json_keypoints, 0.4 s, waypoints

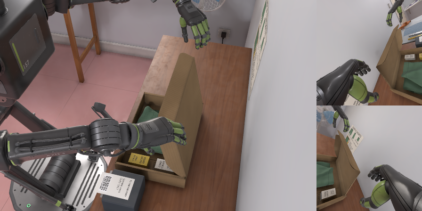R 617 -234 314, 22 22 -95, 68 66 31, 65, tips 15 7 125, 21 87 125, 4 87 125, -13 88 122, -28 89 109. L 611 230 314, 20 -20 -96, -68 68 -29, 66, tips 15 -6 124, 21 -87 125, 3 -87 125, -12 -88 122, -28 -90 109. Base. Camera 734 -757 1041, -17 66 -73, 97 25 0
{"right": {"points": [590.1, -260.4, 428.2, 587.6, -262.1, 300.9, 645.6, -205.6, 327.6], "thumb": [14.7, 6.8, 124.6], "index": [21.1, 87.1, 125.3], "middle": [3.9, 87.0, 125.4], "ring": [-12.7, 87.5, 121.7], "little": [-27.5, 89.2, 109.2]}, "left": {"points": [586.8, 254.2, 429.5, 582.4, 259.2, 302.2, 640.2, 201.1, 326.7], "thumb": [15.2, -6.3, 124.4], "index": [21.2, -86.9, 125.1], "middle": [3.5, -86.8, 125.0], "ring": [-12.4, -87.7, 121.9], "little": [-27.9, -89.5, 109.1]}, "base": [0.0, 0.0, 0.000]}

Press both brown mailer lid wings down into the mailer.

{"right": {"points": [597.6, -259.1, 428.2, 593.2, -263.1, 300.9, 651.3, -204.8, 326.2], "thumb": [14.8, 6.9, 124.6], "index": [21.1, 86.9, 125.3], "middle": [3.9, 86.7, 125.4], "ring": [-12.7, 87.3, 121.7], "little": [-27.5, 88.9, 109.4]}, "left": {"points": [586.7, 254.4, 429.4, 582.5, 259.1, 302.2, 640.1, 201.3, 326.7], "thumb": [15.0, -6.9, 124.4], "index": [21.1, -86.3, 125.1], "middle": [3.5, -86.6, 125.0], "ring": [-12.4, -87.1, 121.8], "little": [-27.8, -89.0, 109.2]}, "base": [-0.2, 0.1, 0.000]}
